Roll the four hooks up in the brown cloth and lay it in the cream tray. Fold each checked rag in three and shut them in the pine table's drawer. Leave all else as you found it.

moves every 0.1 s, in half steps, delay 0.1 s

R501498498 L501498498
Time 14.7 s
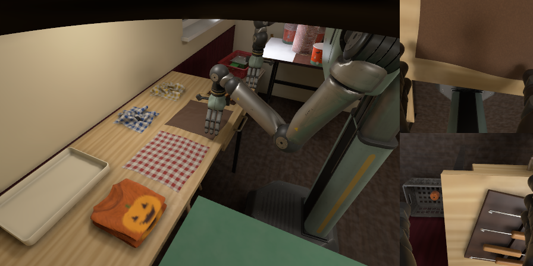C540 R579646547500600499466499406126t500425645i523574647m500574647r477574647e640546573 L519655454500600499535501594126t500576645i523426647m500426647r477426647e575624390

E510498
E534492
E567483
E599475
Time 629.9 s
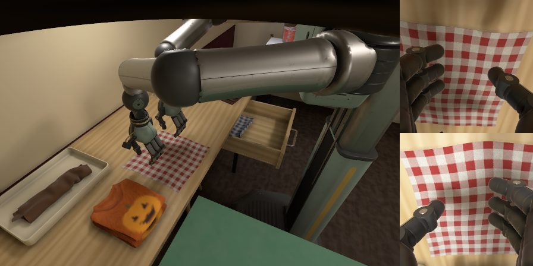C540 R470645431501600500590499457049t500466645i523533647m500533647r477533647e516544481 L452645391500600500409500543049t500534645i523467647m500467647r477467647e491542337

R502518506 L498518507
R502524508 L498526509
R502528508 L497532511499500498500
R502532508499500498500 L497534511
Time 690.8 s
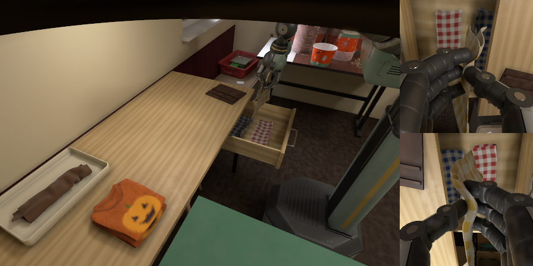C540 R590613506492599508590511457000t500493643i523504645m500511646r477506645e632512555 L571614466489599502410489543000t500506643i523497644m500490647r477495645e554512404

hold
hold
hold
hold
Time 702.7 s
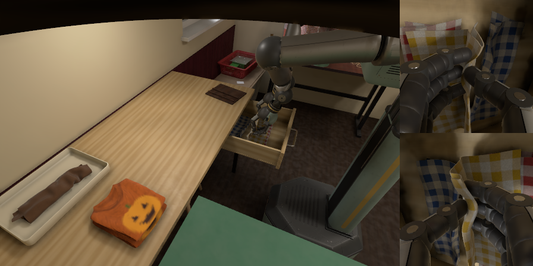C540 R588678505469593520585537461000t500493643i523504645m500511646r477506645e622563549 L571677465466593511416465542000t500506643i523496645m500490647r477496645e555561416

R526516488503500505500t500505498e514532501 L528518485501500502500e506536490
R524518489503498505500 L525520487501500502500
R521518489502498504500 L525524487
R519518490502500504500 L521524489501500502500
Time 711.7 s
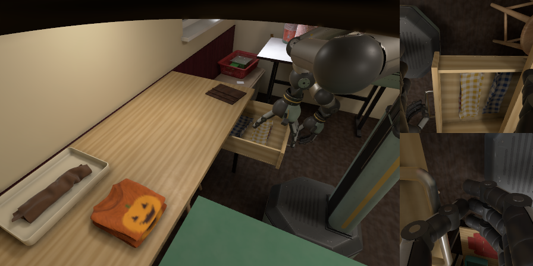C540 R633692468475596512587527459000t500495644i523505646m500508647r477504646e618591518 L571634409488599506411486543126t500576645i523426647m500426646r477426646e561537340

R482500509503500505500
R482498509502500504500
R479498511502500504500m500496499
R477500512502500504500
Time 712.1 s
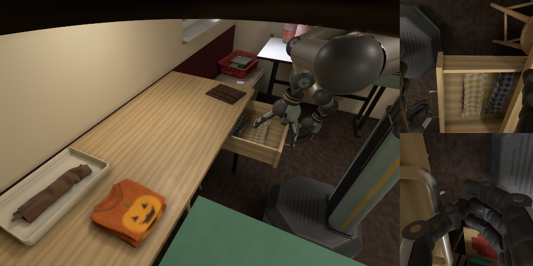C540 R629692469472595513586531459000t500495644i523505646m500509647r477504646e617590519 L570634409488599506411486543126t500576645i523426647m500426646r477426646e561537340

R475500513502500504500
R474500514502500504500e509496525
R468500517502500504500e518504538
R467498518502500504500e519502540
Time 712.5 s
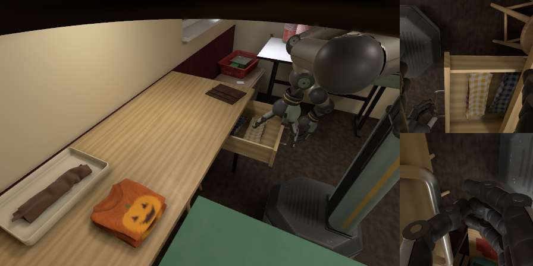C540 R624692472470594515585533460000t500496644i523505646m500509648r477504646e619590523 L571634409488599506411486543126t500576645i523426647m500426646r477426646e561537340

R465498519502500504500t500499500e518500538
R463500520500500504500e517494536
R460500522501500506500e510490531
R457500521e500482521
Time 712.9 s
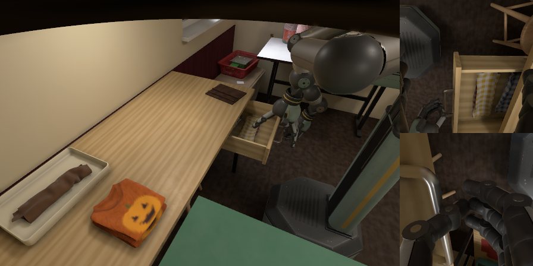C540 R617692475467593515584536460000t500495644i523505646m500509648r477504646e622590529 L571634409488599506411486543126t500576645i523426647m500426646r477426646e561537340

R453498523502502504500e492476515
R453498523502502504500m500496499e488472511
R454498525502500504500e492476515
R454498525502500504500e503486523
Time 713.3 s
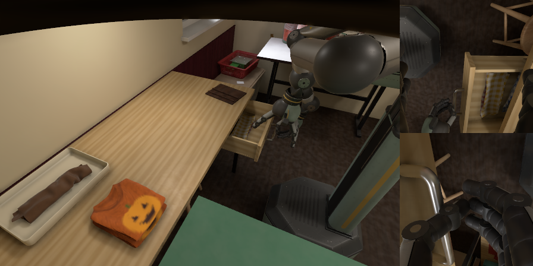C540 R608692480465592517583539460000t500495644i523505646m500509648r477504646e621586532 L570634409488599506411486543126t500576645i523426647m500426646r477426646e561537340

R453498523500500504500e508490523
R454498525500500504500
R454498525502500504500
R452498524502500504500
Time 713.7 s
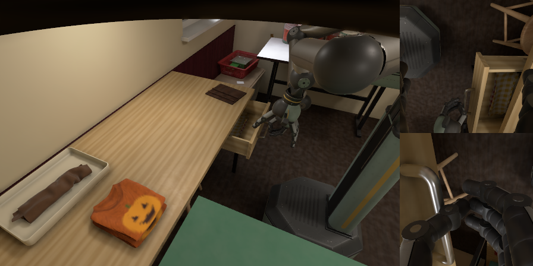C540 R599692484463591518582541461000t500495644i523505646m500509648r477504646e622583536 L571634409488599506411486543126t500576645i523426647m500426646r477426646e561537340

R452498524502500504500
R456498524502500504500
R458498523500500504500e508496511
R460498522500502504500e512500514
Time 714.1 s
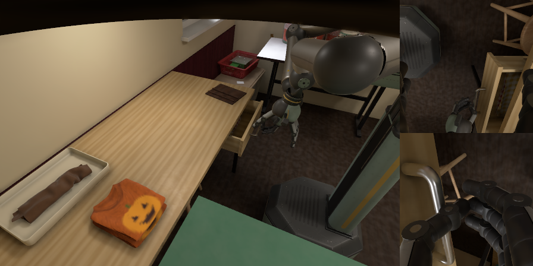C540 R589692489461590519581544462000t500495644i523505646m500509648r477504646e620580537 L570634409488599506411486543126t500576645i523426647m500426646r477426646e561537340

R461498521503500505500e503496505
R463498520503500505500e494490501
R465498519t500499500
R467498518500500504500
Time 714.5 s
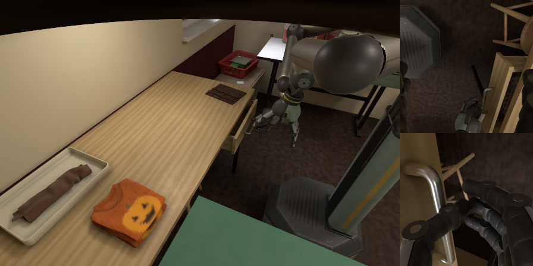C540 R581692493458588521580547462000t500495644i523505646m500509648r477504646e621579538 L571634409488599506411486543126t500576645i523426647m500426646r477426646e561537340

R470498516500500504500
R474496514502500504500
R481496510502500504500
R489498506
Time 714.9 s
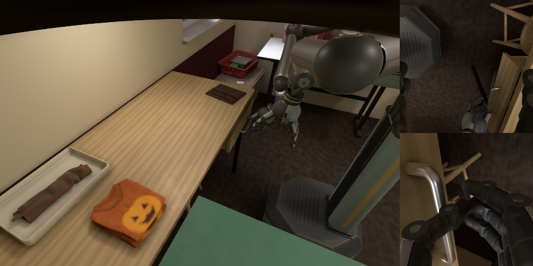C540 R576692495455587521579549463000t500495643i523505646m500509648r477504646e620577538 L570634409488599506411486543126t500576645i523426647m500426646r477426646e561537340

Rm500497499
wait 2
R495498503
R489498506
R484498509
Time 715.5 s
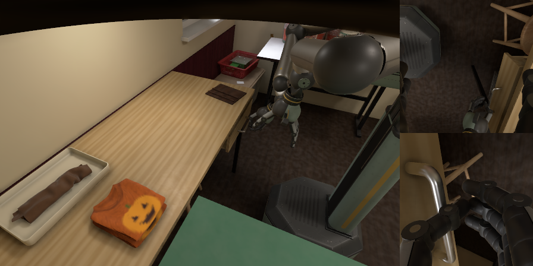C540 R575692496455587521578550463000t500495643i523505646m500509648r477504646e620577538 L571634409488599506411486543126t500576645i523426647m500426646r477426646e561537340

R484498509t500499500
R484498509
R484498509
R486498508
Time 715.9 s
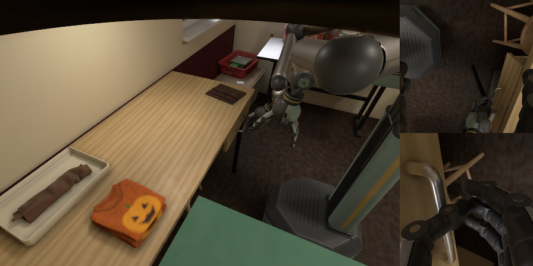C540 R572692497455587521578550463000t500495643i523505646m500509648r477504646e619577538 L570634409488599506411486543126t500576645i523426647m500426646r477426646e561537340

R489498506
R489498506
R489498506e506506503
R491498505e510510506
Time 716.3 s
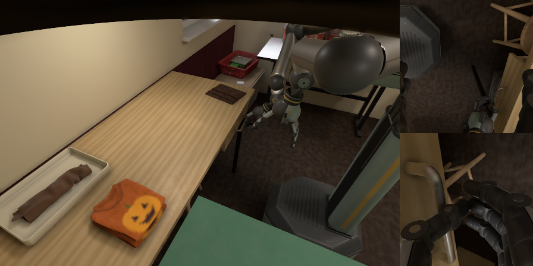C540 R570692498455587521578550463000t500495643i523505646m500509648r477504646e619576538 L571634409488599506411486543126t500576645i523426647m500426646r477426646e561537340

R491498505e509510504
Re505506502
hold
hold
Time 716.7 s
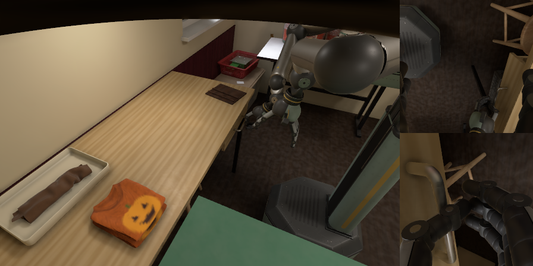C540 R570692498455587521578550463000t500496643i523505646m500510648r477504646e621578539 L571634409488599506411486543126t500576645i523426647m500426646r477426646e561537340

hold
R500498500t500497501
R510498497t500495501i500501500m500498499r500502500
R519496492499500498500t500492501i500504500m500501499r500505500
R528496489t500493501i500505500m500503499r500505500
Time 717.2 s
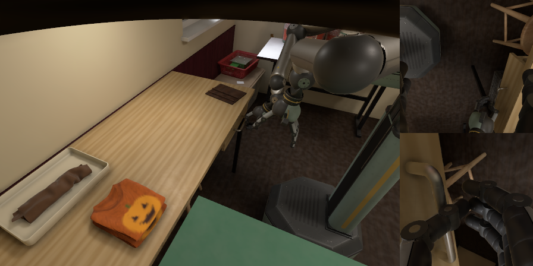C540 R570692498455587522578550463000t500494643i523505646m500509648r477504646e621578540 L570634409488599506411486543126t500576645i523426647m500426646r477426646e561537340

R534494486499500498500t500495501m500503499
R536494487498500496500t500496501i500503501r500504501
R536490492498500496500t500495500i500505500m500505500r500506500
R541486496497500495500t500497500i500503500m500503500r500504500
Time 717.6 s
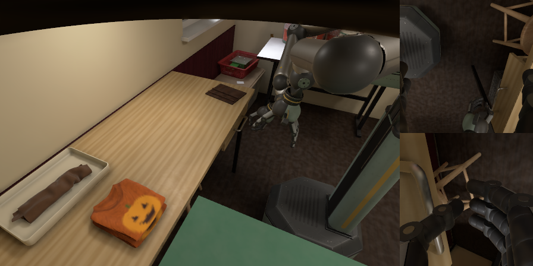C540 R578690495457588521579548462006t500487644i523510647m500511646r477510647e624579542 L570634409488599506411486543126t500576645i523426647m500426646r477426646e561537340

R547478499496500493500t500495500i500506500m500505500r500506500
R552472504496502493500t500498500i500503500m500502500r500503500
R555466509496502493500t500495500i500506500m500504500r500505500e515486528
R554464512496500493500t500498500i500503500m500502500r500502500
